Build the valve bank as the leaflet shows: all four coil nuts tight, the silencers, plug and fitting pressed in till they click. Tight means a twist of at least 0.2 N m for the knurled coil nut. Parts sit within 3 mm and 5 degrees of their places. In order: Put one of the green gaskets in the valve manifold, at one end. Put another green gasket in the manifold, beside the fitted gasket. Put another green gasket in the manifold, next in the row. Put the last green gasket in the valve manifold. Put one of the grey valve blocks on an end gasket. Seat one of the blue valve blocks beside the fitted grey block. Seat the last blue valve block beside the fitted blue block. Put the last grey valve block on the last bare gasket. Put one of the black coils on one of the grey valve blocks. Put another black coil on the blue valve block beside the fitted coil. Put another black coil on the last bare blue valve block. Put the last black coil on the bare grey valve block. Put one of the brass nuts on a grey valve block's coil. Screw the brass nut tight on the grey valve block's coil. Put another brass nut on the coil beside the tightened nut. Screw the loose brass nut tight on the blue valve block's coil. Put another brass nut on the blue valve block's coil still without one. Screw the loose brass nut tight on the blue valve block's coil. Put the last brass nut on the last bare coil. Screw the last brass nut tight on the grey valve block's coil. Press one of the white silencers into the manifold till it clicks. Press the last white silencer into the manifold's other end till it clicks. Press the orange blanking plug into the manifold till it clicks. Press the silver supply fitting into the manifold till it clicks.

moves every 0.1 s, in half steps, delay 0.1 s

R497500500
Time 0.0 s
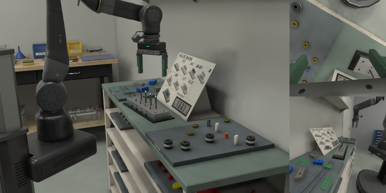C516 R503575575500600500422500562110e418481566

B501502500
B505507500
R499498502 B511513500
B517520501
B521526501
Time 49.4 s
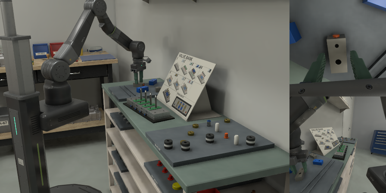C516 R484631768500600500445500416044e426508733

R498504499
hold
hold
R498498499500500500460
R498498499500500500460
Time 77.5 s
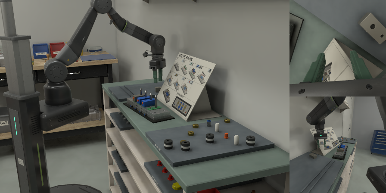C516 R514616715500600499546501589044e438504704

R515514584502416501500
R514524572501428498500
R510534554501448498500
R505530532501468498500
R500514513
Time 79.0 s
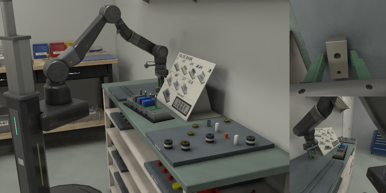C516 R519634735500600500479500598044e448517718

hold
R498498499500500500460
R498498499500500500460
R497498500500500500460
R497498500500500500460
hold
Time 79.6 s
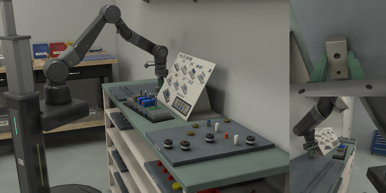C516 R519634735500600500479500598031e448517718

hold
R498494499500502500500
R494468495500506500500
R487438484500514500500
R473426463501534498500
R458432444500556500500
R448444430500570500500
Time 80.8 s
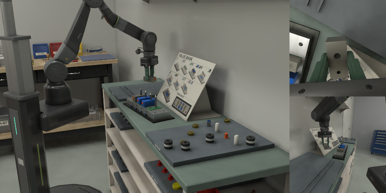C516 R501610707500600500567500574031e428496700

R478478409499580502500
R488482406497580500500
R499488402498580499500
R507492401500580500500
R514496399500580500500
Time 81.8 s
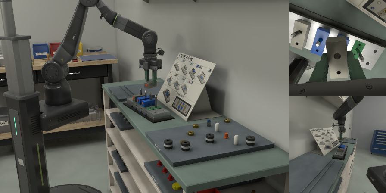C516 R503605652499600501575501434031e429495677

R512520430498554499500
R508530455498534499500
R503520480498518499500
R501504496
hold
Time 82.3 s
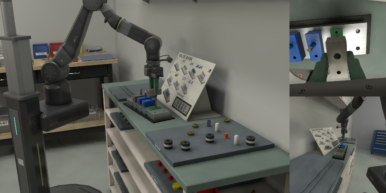C516 R506611638500600500545500411031e436499669

hold
hold
hold
R498498503
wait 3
R497502500
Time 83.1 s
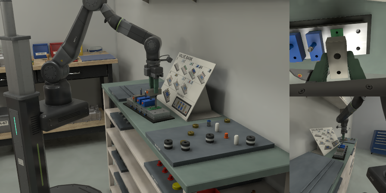C516 R506611638500600500546500411031e436499669

R497504500
R499510502
R499514502
R497516500
R497516500
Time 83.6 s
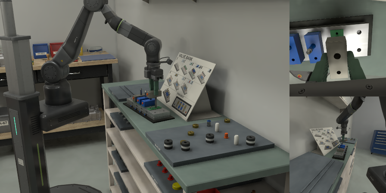C516 R506614639500600500546500411031e437500669

hold
hold
hold
hold
R499516502500498500500
R499534502
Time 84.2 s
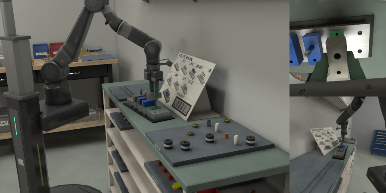C516 R506616638500600500546500411031e438501669

R497540500
R497536500
R497528500
R499520502
R499514502
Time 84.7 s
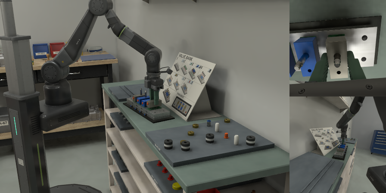C516 R506626638500600500547500411031e443505668

R497512500
R497508500
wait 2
R499500502500500500510
R499500502500500500508
hold
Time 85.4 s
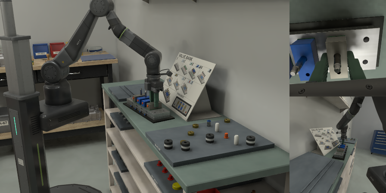C516 R506628638500600500547500411031e444506667

hold
R497488500
R497466500
R497446500
R497430500
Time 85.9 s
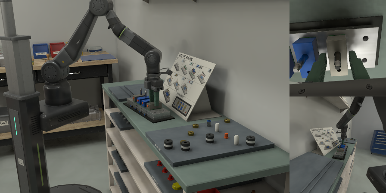C516 R506625638500600500547500412039e443505668

R500430500
R500442500
R499462502
R497482500
hold
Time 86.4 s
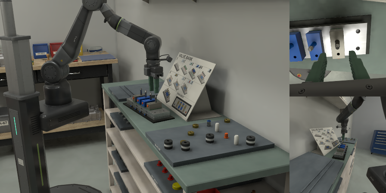C516 R506610638500600500547500411039e435499669

hold
hold
B499499500
B496495500
B492488500
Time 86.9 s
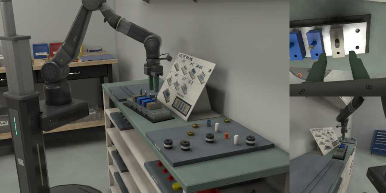C516 R506609638500600500547500411039e435499669

B487481500
B482474500
B478469501
B474464501
B470459500
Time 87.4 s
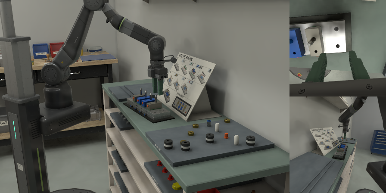C516 R511609623500600500547500412039e439499656

B467454500
B465451501
B464448501
B462446501
B460444501
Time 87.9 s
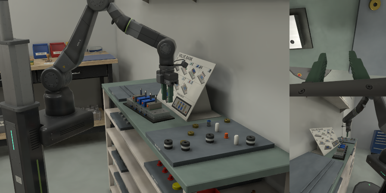C516 R521609591500600500547500412039e449499625

B460444500
B460444500
B461445501
R499498502 B462446501
B464449500
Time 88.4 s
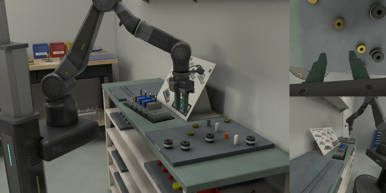C516 R532609555500600500547500412039e460499589

B466453501
B469457501
B472461500
B476466500
B480471501
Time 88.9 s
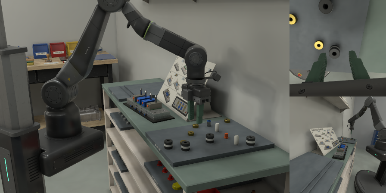C516 R541609527500600500547500412039e469499559

B485478501
B489484500
B493491500
hold
hold
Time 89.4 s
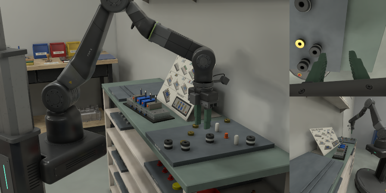C516 R545609516500600500547500412039e473499546

hold
hold
hold
hold
hold
R482514516500480500505
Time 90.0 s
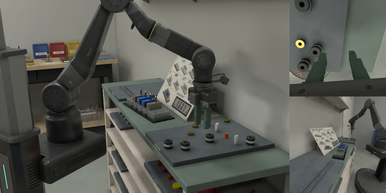C516 R545609516500600500547500412039e473499546

R464532532500460500500
R452544541500450500500
R450548542500448500500
R458546536500456500500
R470538524500468500500
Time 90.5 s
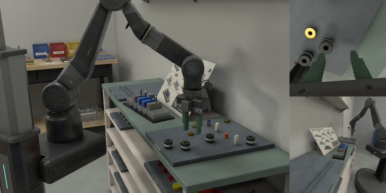C516 R536618524500600500575500434044e472497550

R484522513500484500500
hold
R497500500
hold
hold
hold
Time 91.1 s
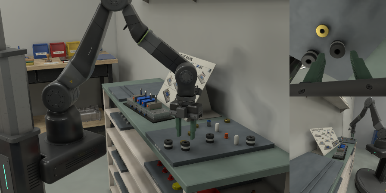C516 R532624527500600500584500446044e472498551

R499518502
R499538502
R499542502
R499536502
R497520500
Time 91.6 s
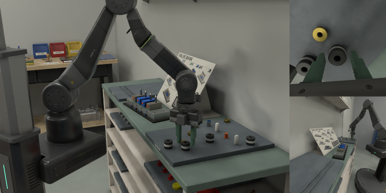C516 R532632528500600500584500446044e477501550

hold
R497498500
hold
R499500502500500500460
R499498502500500500460
R499498502500500500460
hold
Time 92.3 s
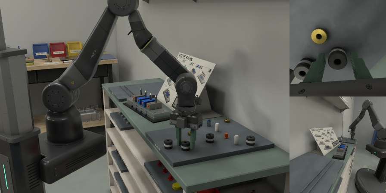C516 R532633528500600500584500446044e478502550

hold
R497498500500500500470
R496494502
R492472516500492500500
R484452536500480500500
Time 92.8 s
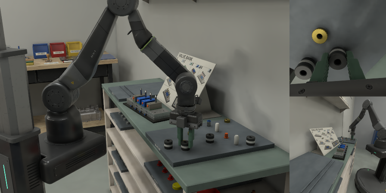C516 R532632528500600500584500446030e478502550

R471452564500466500500
R463464586500456500500
R461474599500450500500
R459480601502448501500
R459480601503448500500
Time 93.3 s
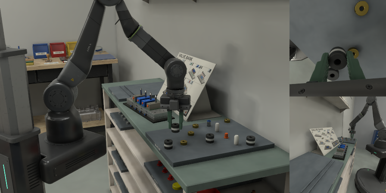C516 R523622550500600499598500482030e465493561

R458480600503448500500
R456480601502448501500
R456480601500448500500
R458480602500446500500
R458480602502446501500
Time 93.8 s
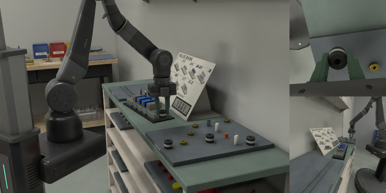C516 R512617578501600499595500532030e453488572

R459480601502448501500
R458480600502448501500
R458480602502448501500
R460480604503448500500
R462482603503446500500
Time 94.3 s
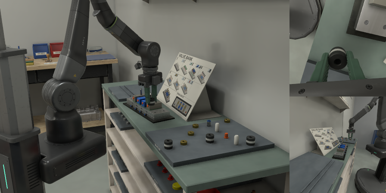C516 R500612606500600500567500574030e443486580

R465484603502446501500
R471486605500448500500
R474488608500448500500
R479492609502446501500
R486494610502446501500
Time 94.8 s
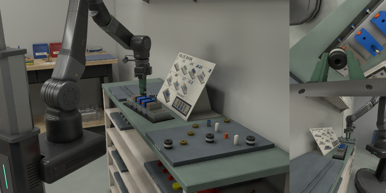C516 R492608635500600500522500598030e438488590

R491496609502448501500
R493498610502448501500
R494500606501448498500
R496502600501452498500
R496508581502460501500
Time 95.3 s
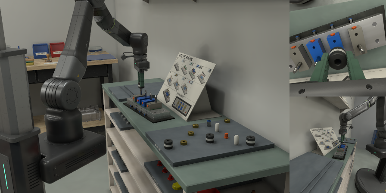C516 R490608665500600500471500596030e440495606

R496514559502472501500
R499510530503486500500
hold
hold
R500496497500500500500
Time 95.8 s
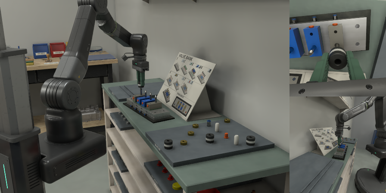C516 R489610677500600501455499589030e441501615

hold
R498500499
R497502497
R497506497
R497512497
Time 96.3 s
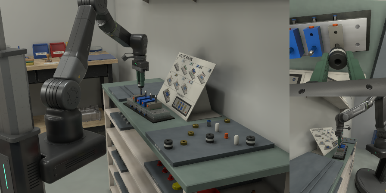C516 R489611677500600501455500589030e441501615

R500518497
R500520497
R500522497
R498524499
R498524499
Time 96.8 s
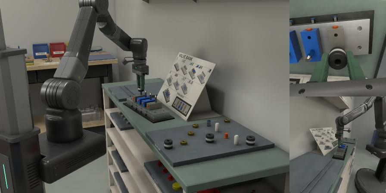C516 R489617676500600500455500589030e442503617

R498520499
R498516499
hold
R500500500
hold
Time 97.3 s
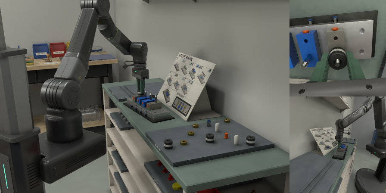C516 R489621676500600500455500589030e443505620

hold
R498500499500500500514
hold
hold
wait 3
R500492497
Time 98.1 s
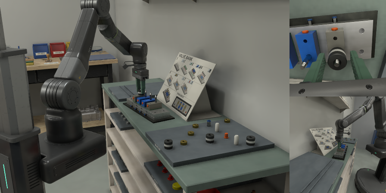C516 R489621676500600500455500589044e443505620

R500464497
R501438493
R505432465
R512442435
R516470410
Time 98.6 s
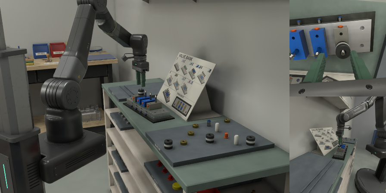C516 R490609671500600500455500589044e441500614

R519496397
R520508393500500500500
R520510393
R519512394
R519512394
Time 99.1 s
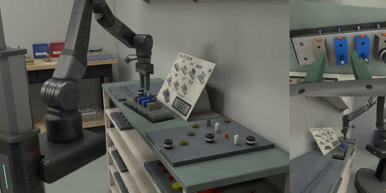C516 R495609643500600501455499589044e441491598

R519510391
R519510391
R519510394
R519510394
R517510393
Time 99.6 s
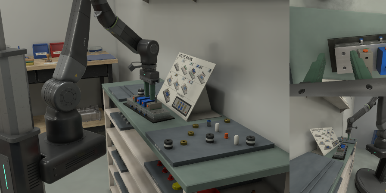C516 R501612613500600501455499589044e443488585

R519512394
R519512394
R520510393
R520510393
R519512394
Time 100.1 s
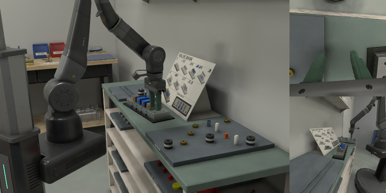C516 R506615584500600501455499589044e446486575

R520512396
R519510394
R520510393
R520512396
R521512398
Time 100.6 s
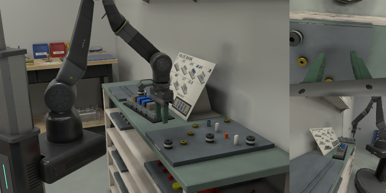C516 R512619554500600501455499589044e454488564

R520514403
R516518420
R510520444
R506512471
hold
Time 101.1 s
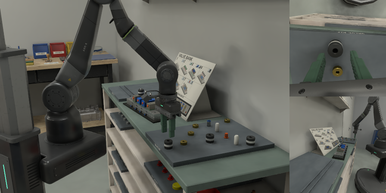C516 R516624533500600501455499589044e462492554

hold
R499500502
hold
hold
R499518502
R499538502
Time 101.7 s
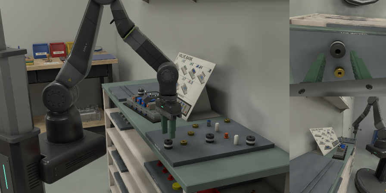C516 R516624532500600500455500589044e463492553

R500544500
R497536500
R497520500
R499506502498498499500
hold
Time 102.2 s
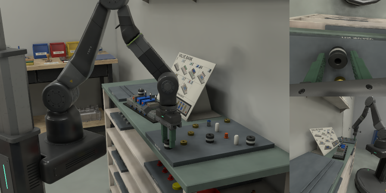C516 R516633532500600500455500589044e471497553

R497498500500500500500
hold
R500498500500500500460
R499498502500500500460
R499498502500500500460
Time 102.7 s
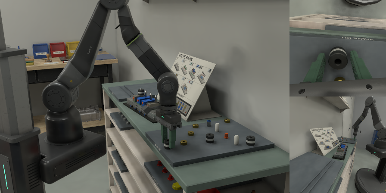C516 R516633532500600500454500589044e471497553

hold
R497500500500500500470
hold
R496496505
R492482522
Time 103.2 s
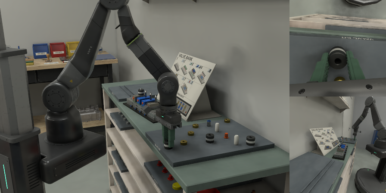C516 R516633532500600500454500589030e471497553

R486468546
R479466570
R474470589
R472474595
R472474595
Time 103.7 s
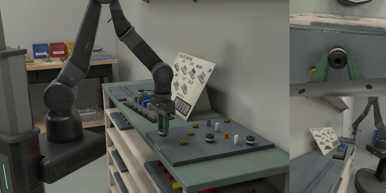C516 R511626550500600500454500589030e462491561

R470474597
R470476597
R470476597
R470474597
R470474597
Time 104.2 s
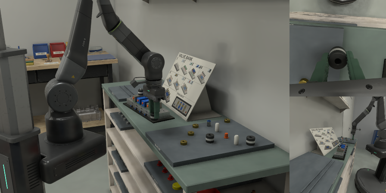C516 R504619577500600499454500589030e449487571

R473474597
R473474597
R473476597
R475478598
R479478599
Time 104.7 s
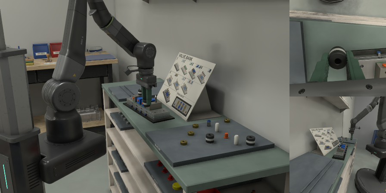C516 R496613604500600500454500589030e440485578

R483480600
R488484601
R494490603500500500500
R498492604
R504494603
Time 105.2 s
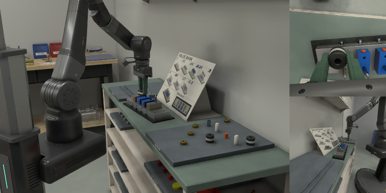C516 R493609632500600499454501589030e438487589

R508496602
R510500598
R508502592
R506508575
R504514552
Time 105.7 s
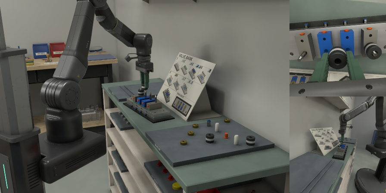C516 R495609659500600499454501589030e442495604

R503510525
hold
R500498497
hold
hold
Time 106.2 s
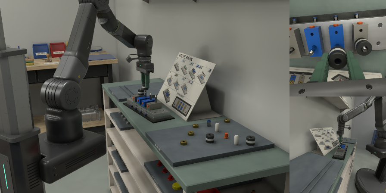C516 R495611664500600500454500589030e444498610

hold
R500498497
R501498496
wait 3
R497500497
R497504497
R498510499
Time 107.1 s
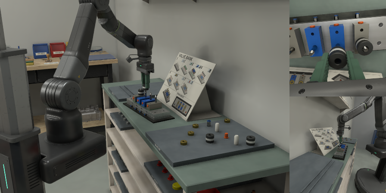C516 R496611664500600500454500589030e444498609

R498516499
R498520499
R498522499
R498524499
R500524497
